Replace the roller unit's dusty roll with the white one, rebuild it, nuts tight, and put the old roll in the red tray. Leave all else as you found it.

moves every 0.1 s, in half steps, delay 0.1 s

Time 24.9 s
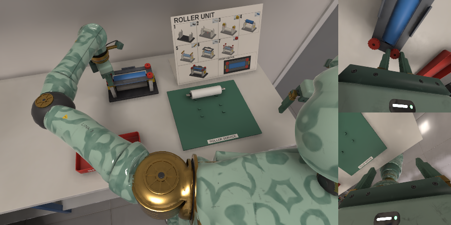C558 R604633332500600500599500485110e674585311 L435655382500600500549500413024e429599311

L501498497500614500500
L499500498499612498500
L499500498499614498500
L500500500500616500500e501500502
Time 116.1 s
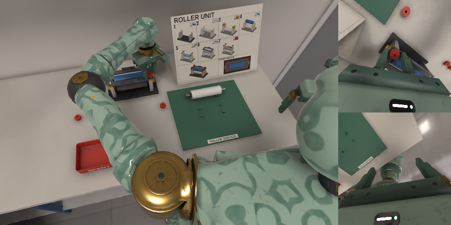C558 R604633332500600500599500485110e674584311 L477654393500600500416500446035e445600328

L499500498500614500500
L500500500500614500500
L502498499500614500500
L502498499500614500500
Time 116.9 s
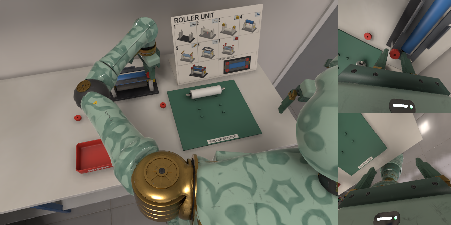C558 R604633332500600500599500485110e674584311 L477655393500600500457500590035e446607327

L500498500500612500500
L502500499500614500500
L502500499500614500500
L500500500500612500500
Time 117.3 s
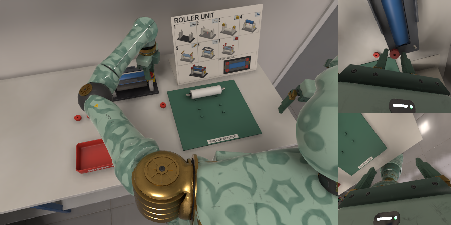C558 R604633332500600500599500485110e674584311 L477654393500600500540500592035e447611328

L499500498500610500500
L499498498502612499500
L502498499501614497500
L502498499499604498500
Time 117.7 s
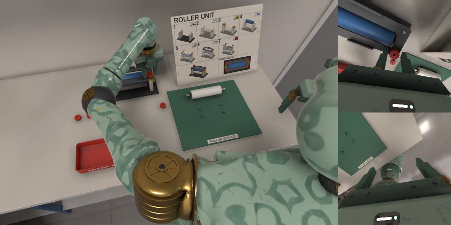C558 R604633332500600500599500485110e674584311 L477655392500600501595500530035e448614327

L500500500500564500500
hold
hold
hold
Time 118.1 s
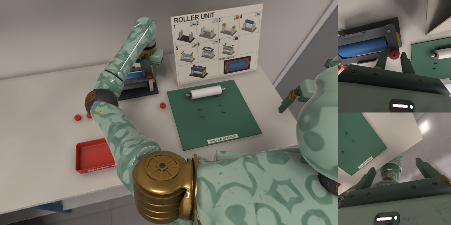C558 R604633332500600500599500485110e674584311 L477655393500600500598500480035e449617328

L499498498500452500465
L499498498500406500500
L499498498500388500500
L501498497500388500500
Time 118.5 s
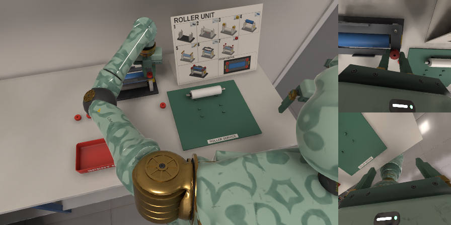C558 R604633332500600500599500485110e674584311 L477655393500600501599500515025e448615327

L501498497498386501500
L502498499498386501500
L502498499500388500500
L502498499501388502500
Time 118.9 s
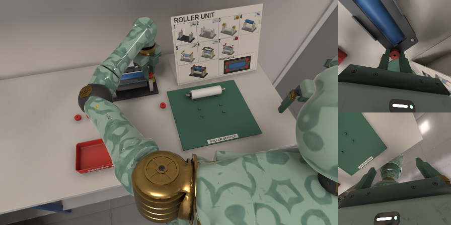C558 R604633332500600500599500485110e674584311 L477654393500600500554500584025e447611327

L502498499498388501500
L502498499500386500500
L502498499500386500500
L502498499500388500500
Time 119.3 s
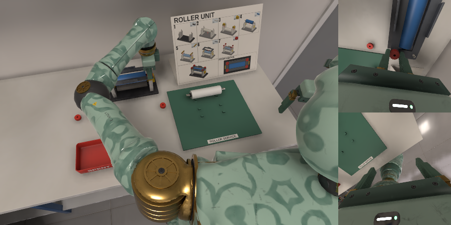C558 R604633331500600500599500485110e674584311 L477654392500600501472499596025e446607327

L502498499500386500500
L502498499500386500500
L502498499500388500500
L500498500500390500500
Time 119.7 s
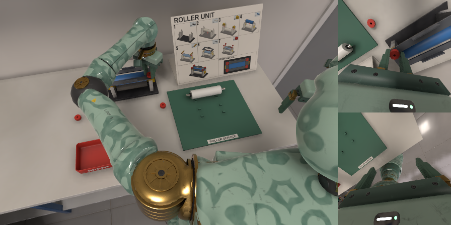C558 R604633332500600500599500485110e674584311 L477654392500600500409500542025e445603328

L500498500500388500500
L500498500501386502500
L500498500501386502500
L500498500500388500500
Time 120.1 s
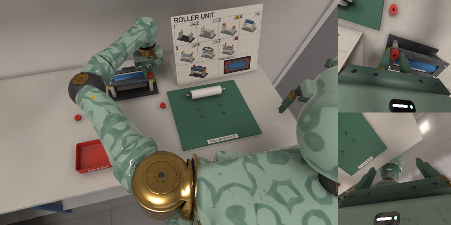C558 R604633331500600500599500485110e674584311 L477654392500600500408500460025e445600328

L500498500500386500500
L500498500501388502500
L498496501501390502500
L498494501501396502500
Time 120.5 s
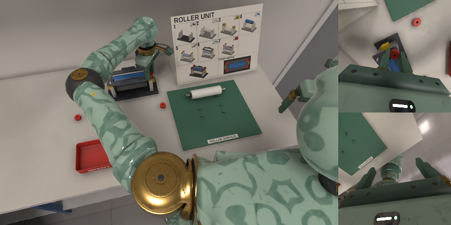C558 R604633332500600500599500485110e674584311 L477654392501600500469500405025e445596328

L498494501500434500500
L497494499500476500500
hold
hold
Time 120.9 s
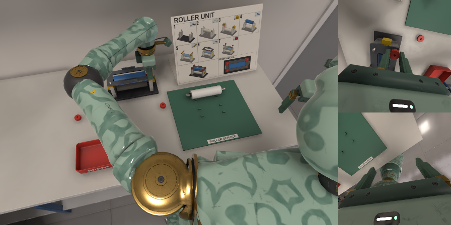C558 R604633332500600500599500485110e674584311 L477654393501600500519500402025e445594328

hold
L499498498500500500500
hold
hold
hold
L499498498500500500500
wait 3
L499496498501550502510
L500496500501598502500
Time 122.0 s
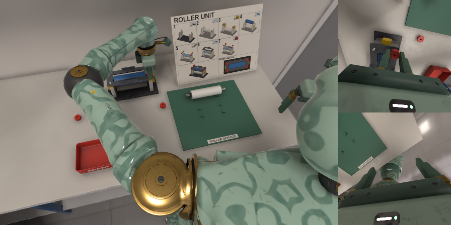C558 R604633332500600500599500485110e674584311 L477654392501600500520500402025e445594328

L500496500500616500500
L501500497499614498500
L501500497500616500500
L500500500500616500500
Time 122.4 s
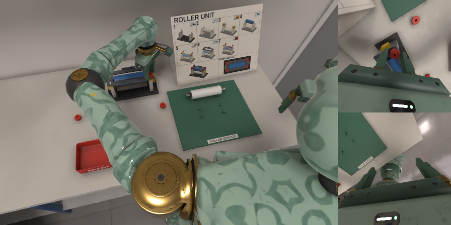C558 R604633332500600500599500485110e674584311 L477654392501600500444500417035e445598328

L500500500500616500500
L502500499500616500500
L501500497500616500500
L499500498500614500500
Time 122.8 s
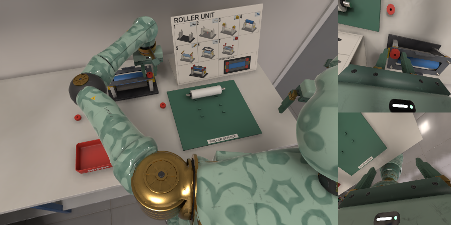C558 R604633332500600500599500485110e674584311 L477654393500600500400500490035e445601328

L500500500500616500500
L500498500500608500500
L500500500500566500500
L500500500500524500500
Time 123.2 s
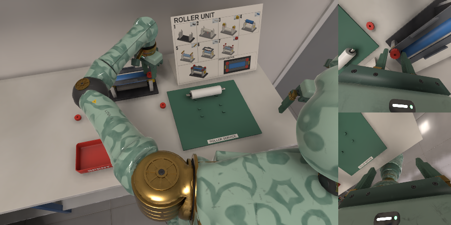C558 R604633332500600500599500485110e674585311 L477654393500600500427500568035e446605328

hold
L499498498
L499498498500492500465
L499498498500452500500
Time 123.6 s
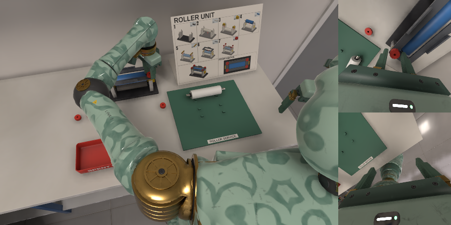C558 R604633332500600500599500485110e674584311 L477654393500600500435500576035e446606328

L501498497500410500500
L501498497500392500500
L501498497500388500500
L501498497500390500500
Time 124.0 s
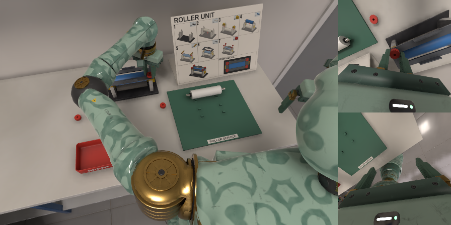C558 R604633332500600500599500485110e674584311 L477654393500600500405500530026e445603328

L502498499500390500500
L502498499500390500500
L501498497500388500500
L501498497500388500500
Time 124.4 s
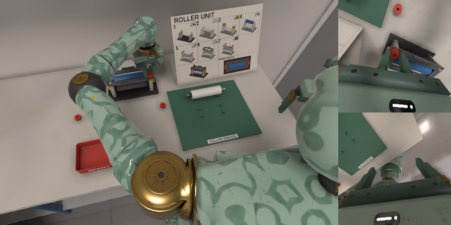C558 R604633332500600500599500485110e674584311 L477654393500600500414500449026e445600328

L502498499500388500500
L502496499500388500500
L502494499500398500500
L502496499500434500500
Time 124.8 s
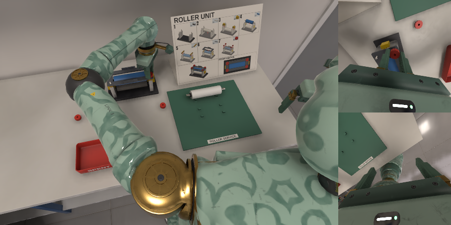C558 R604633332500600500599500485110e674584311 L477654393500600500480500402026e445596328

hold
hold
hold
hold
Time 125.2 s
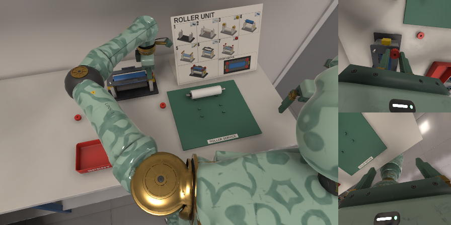C558 R604633332500600500599500485110e674584311 L477654393500600500509500400026e445595328

L502482499
L505468496502502499500
L516472485502514499500
L523488476500532500500
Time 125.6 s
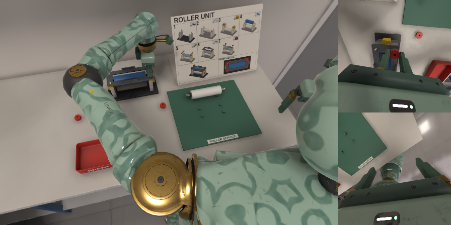C558 R604633332500600500599500485110e674584311 L478650392500600501507501400026e445593328

L523500476497560499500
L522510479497584499500
L525518475499594498500
L530522471500598500500
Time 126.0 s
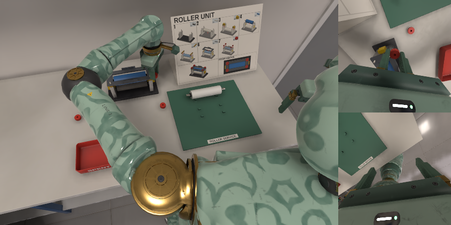C558 R604633332500600500599500485110e674585311 L483651387500600500458500409026e444595327

L533524468500600500500
L535526467499600498500
L536528465499602498500
L536528465499602498500
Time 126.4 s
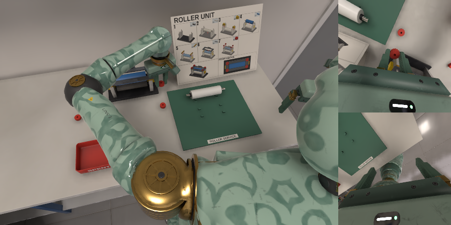C558 R604633332500600500599500485110e674584311 L490656380500600500407500463026e443600326

L536528465499600498500
L537528467500602500500
L537528467500602500500
L535526467499600498500
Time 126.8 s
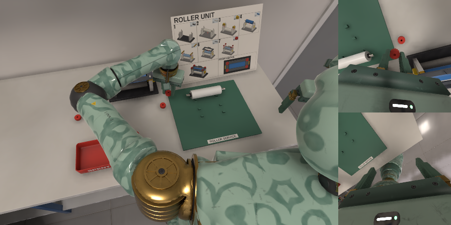C558 R604633332500600500599500485110e674584311 L498663373500600500408500539026e444607326

L528522472499596498500
L522518479500592500500
L519518482500582500500
L517520483502564499500
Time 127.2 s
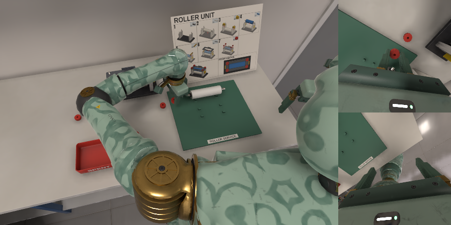C558 R604633332500600500599500485110e674584311 L504667368500600500455500590026e446612326

L518530480502536499500
L519538482500512500500
L513538489
L504530494
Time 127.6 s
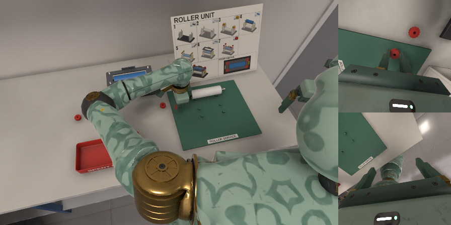C558 R604633332500600500599500485110e674584311 L508675364499600500478500597026e447617325

L499516498
hold
hold
hold
L499498498500500500510
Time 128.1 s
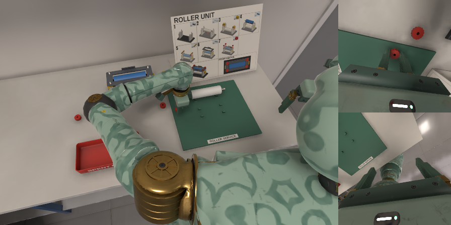C558 R604633332500600500599500485110e674584311 L508678364499600500477500597026e448620325

L499500498500500500509
hold
hold
L500490500
